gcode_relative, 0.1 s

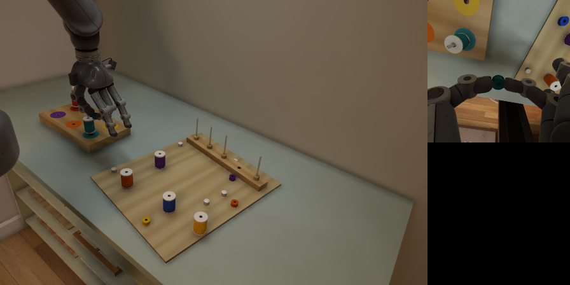R 503 157 149, 0 0 -100, 3 -100 0, 15, tips 0 -21 157, 30 95 176, 0 17 159, -30 95 176. Base. Camera -55 -521 606, 76 37 -53, 49 -87 8

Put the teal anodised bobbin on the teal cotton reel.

G91 G1 X9.7 Y22.4 Z-0.5 A0.0 B0.0 C0.0 S0.0
